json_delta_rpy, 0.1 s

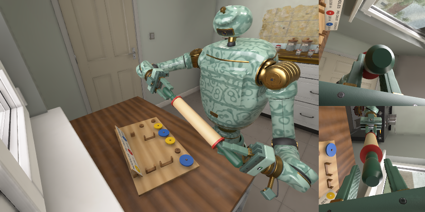R 487 13 255, -6 96 -29, -23 27 94, 43. L 468 309 161, 65 -73 23, 1 31 95, 25. Base. Camera 807 528 520, -41 -78 -48, -87 49 -5

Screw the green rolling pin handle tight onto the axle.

{"right": {"rotation": {"roll": 0.1, "pitch": -1.0, "yaw": 0.4}}, "left": {"grip": 0.01}}
